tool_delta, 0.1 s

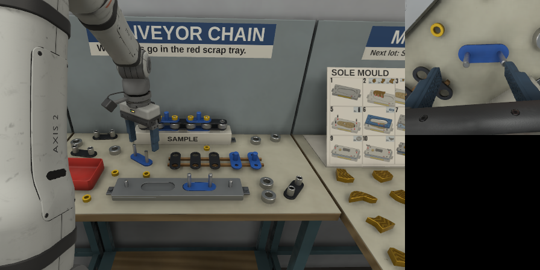R -164 384 623, 1 100 0, -83 1 56, 81. Camera 457, 1 50 87, 100 -2 0

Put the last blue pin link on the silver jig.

R498517504499501506500
